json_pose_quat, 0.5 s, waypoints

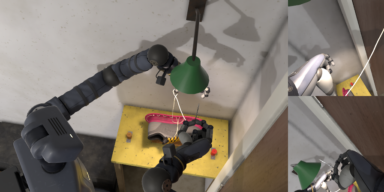R 458 -172 745, 54 82 -19, 83 -56 -3, 0, tips 18 39 107, 20 51 108, 7 45 63, -10 43 56, -22 41 51. L 589 -23 567, 8 -27 -96, -77 59 -23, 73, tips -8 25 112, 15 -83 114, 6 -44 74, -10 -41 66, -22 -39 59. Base. Camera 119 -448 1487, 28 47 -83, 87 -50 1
{"right": {"position": [0.458, -0.172, 0.745], "rotation": [0.310, -0.686, -0.355, -0.554], "gripper": 0.000, "thumb": [0.018, 0.039, 0.107], "index": [0.020, 0.051, 0.108], "middle": [0.007, 0.045, 0.063], "ring": [-0.010, 0.043, 0.056], "little": [-0.022, 0.041, 0.051]}, "left": {"position": [0.589, -0.023, 0.567], "rotation": [0.023, 0.429, -0.892, 0.142], "gripper": 0.073, "thumb": [-0.008, 0.025, 0.112], "index": [0.015, -0.083, 0.114], "middle": [0.006, -0.044, 0.074], "ring": [-0.010, -0.041, 0.066], "little": [-0.022, -0.039, 0.059]}, "base": [0.000, 0.000, 0.000]}

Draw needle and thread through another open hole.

{"right": {"thumb": [0.020, 0.052, 0.098], "index": [0.021, 0.041, 0.102], "little": [-0.021, 0.041, 0.052]}, "left": {"middle": [0.006, -0.044, 0.073], "ring": [-0.010, -0.041, 0.065], "little": [-0.021, -0.040, 0.059]}}
